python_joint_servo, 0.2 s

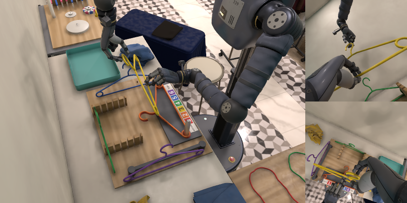R joints 101 15 -100 65 108 -83 62, 577 -18 464, -59 24 -77, 77 -10 -62, 23, tips 14 28 124, 24 66 125, 7 66 125, -10 41 62, -22 40 55. L joints 41 24 -103 105 -62 -88 104, 479 2 286, 86 -10 -49, -49 7 -87, 3, tips 14 -36 124, 23 -53 126, 6 -54 125, -10 -42 56, -22 -41 51. Torso joints 922. Base. Camera 752 750 1111, -23 -59 -77, -93 37 0
right.servo_j([1.770, 0.255, -1.750, 1.128, 1.891, -1.444, 1.075])
right.gripper.move(0.023)
right.move_thumb(0.014, 0.028, 0.124)
right.move_index(0.024, 0.066, 0.125)
right.move_middle(0.007, 0.066, 0.125)
right.move_ring(-0.010, 0.041, 0.062)
right.move_little(-0.022, 0.040, 0.055)
left.servo_j([0.709, 0.417, -1.790, 1.827, -1.086, -1.544, 1.819])
left.gripper.move(0.003)
left.move_thumb(0.014, -0.036, 0.124)
left.move_index(0.023, -0.053, 0.126)
left.move_middle(0.006, -0.054, 0.125)
left.move_ring(-0.010, -0.042, 0.056)
left.move_little(-0.022, -0.041, 0.051)
torso.move(0.922)
base.move(0.000, 0.000, 0.000)

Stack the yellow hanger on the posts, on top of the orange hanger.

right.gripper.move(0.024)
right.move_thumb(0.015, 0.027, 0.124)
right.move_ring(-0.010, 0.041, 0.064)
right.move_little(-0.021, 0.040, 0.058)
left.servo_j([0.710, 0.417, -1.790, 1.828, -1.086, -1.544, 1.819])
left.gripper.move(0.000)
left.move_thumb(0.016, -0.052, 0.119)
left.move_index(0.022, -0.044, 0.122)
left.move_middle(0.005, -0.047, 0.121)
left.move_little(-0.021, -0.041, 0.052)
